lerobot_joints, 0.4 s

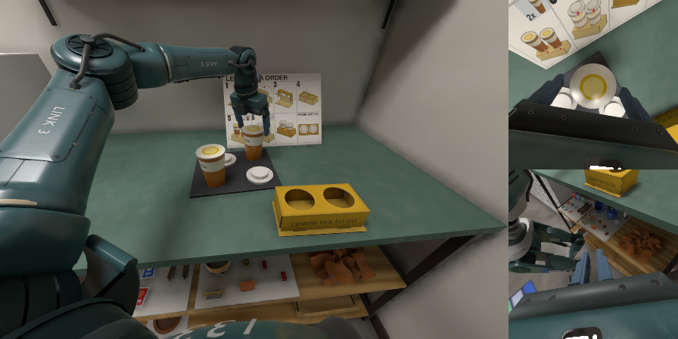R joints 109 109 -103 112 -39 85 -78, 292 -357 77, 10 82 -56, 99 -12 -1, 14. L joints 121 31 -123 63 -64 74 11, 627 267 127, 26 -4 -96, -21 -98 -2, 102. Torso joints 276. Base. Head 24 36. Camera 109 35 359, 74 33 -59, 40 -91 0
{"right_j1.pos": 109.5, "right_j2.pos": 109.1, "right_j3.pos": -103.4, "right_j4.pos": 112.5, "right_j5.pos": -39.1, "right_j6.pos": 85.3, "right_j7.pos": -77.9, "right_grip.pos": 13, "left_j1.pos": 121.2, "left_j2.pos": 31.5, "left_j3.pos": -123.4, "left_j4.pos": 62.5, "left_j5.pos": -63.6, "left_j6.pos": 74.4, "left_j7.pos": 11.2, "left_grip.pos": 93, "t1.pos": 275.5, "forward.pos": 0.0, "left.pos": 0.0, "turn_left.pos": 0.0, "pan.pos": 23.8, "tilt.pos": 36.0}

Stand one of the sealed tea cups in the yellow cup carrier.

{"right_j1.pos": 109.5, "right_j2.pos": 109.1, "right_j3.pos": -103.4, "right_j4.pos": 112.5, "right_j5.pos": -39.1, "right_j6.pos": 85.3, "right_j7.pos": -77.9, "right_grip.pos": 13, "left_j1.pos": 118.7, "left_j2.pos": 31.1, "left_j3.pos": -123.5, "left_j4.pos": 62.0, "left_j5.pos": -64.3, "left_j6.pos": 72.2, "left_j7.pos": 11.2, "left_grip.pos": 68, "t1.pos": 275.6, "forward.pos": 0.0, "left.pos": -0.1, "turn_left.pos": 0.0, "pan.pos": 23.8, "tilt.pos": 36.0}
